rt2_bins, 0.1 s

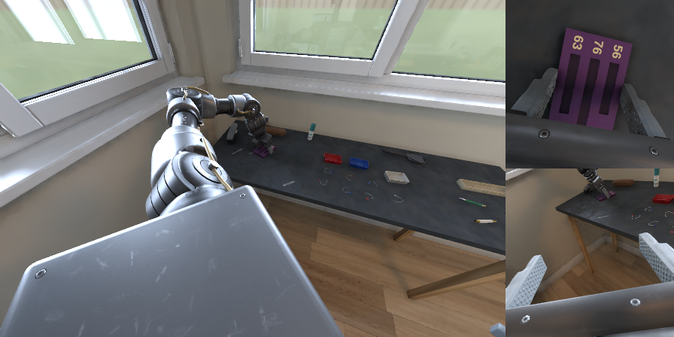R 472 -72 988, -14 97 -22, 99 13 -4, 110. L 451 688 778, 37 17 -91, 40 -91 -1, 73. Camera 86 74 1328, 31 64 -70, 90 -43 0

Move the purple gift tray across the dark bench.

0 128 128 128 128 128 128 0 128 128 130 128 128 128 103
